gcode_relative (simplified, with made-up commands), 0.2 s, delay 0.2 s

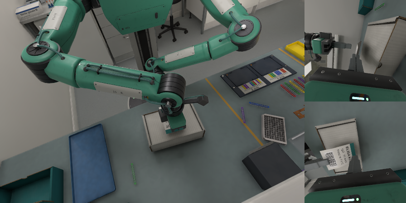R 646 -1 150, 1 1 -100, 100 2 1, 0. L 546 2 136, 99 1 -17, -17 0 -99, 0. Base. Camera 898 -64 689, -58 1 -81, 22 96 -14

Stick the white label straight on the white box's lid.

T1 G91 G1 X-2.4 Y0.5 Z-16.7 A0.0 B0.0 C0.0 S0.2
T2 G91 G1 X-1.7 Y0.3 Z-15.0
